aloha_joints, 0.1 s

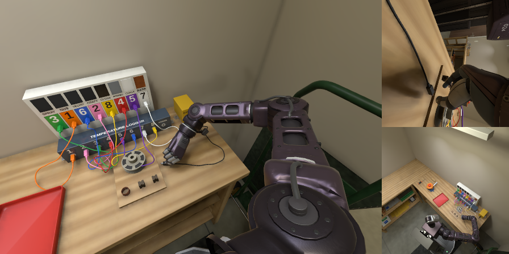R joints 65 66 -87 96 135 -60 -148, 428 -179 45, 43 52 -74, -77 64 0, 12, tips 12 22 104, 12 57 105, 6 37 62, -9 34 56, -18 33 50. Torso joints 673. Base. Head -37 46. Camera 115 -51 551, 56 -42 -72, -60 -80 0
[1.135, 1.144, -1.523, 1.680, 2.360, -1.043, -2.589, 0.15, 0.012, 0.022, 0.104, 0.012, 0.057, 0.105, 0.006, 0.037, 0.062, -0.009, 0.034, 0.056, -0.018, 0.033, 0.050, 0.673, 0.000, 0.000, 0.000, -0.644, 0.803]

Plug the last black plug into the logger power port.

[1.128, 1.135, -1.525, 1.670, 2.356, -1.043, -2.594, 0.16, 0.012, 0.022, 0.104, 0.013, 0.057, 0.106, 0.005, 0.037, 0.062, -0.009, 0.034, 0.056, -0.018, 0.033, 0.050, 0.673, 0.000, 0.000, 0.000, -0.644, 0.803]
